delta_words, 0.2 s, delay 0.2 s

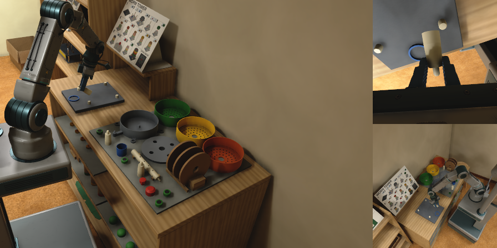R -432 834 1448, -30 94 -15, 33 -5 -94, 24. Camera 942, 6 57 82, 99 -11 0

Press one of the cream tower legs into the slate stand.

R left 16 up 5 away 33 tipnear 4 cw 10 tipleft 15 close 12
